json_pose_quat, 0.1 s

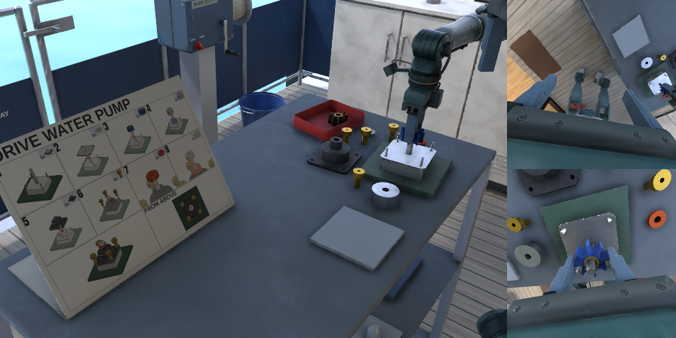R 393 -333 965, 1 0 -100, -60 -80 0, 52. L 472 89 1267, 0 0 -100, 0 -100 0, 110. Base. Camera 860 672 1510, -8 -85 -53, -100 9 1
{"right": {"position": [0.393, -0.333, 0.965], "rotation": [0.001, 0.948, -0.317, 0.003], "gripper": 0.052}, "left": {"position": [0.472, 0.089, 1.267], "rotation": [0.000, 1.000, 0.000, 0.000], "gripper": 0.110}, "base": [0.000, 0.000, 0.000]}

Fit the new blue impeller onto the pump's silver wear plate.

{"right": {"position": [0.392, -0.333, 0.958], "gripper": 0.042}}
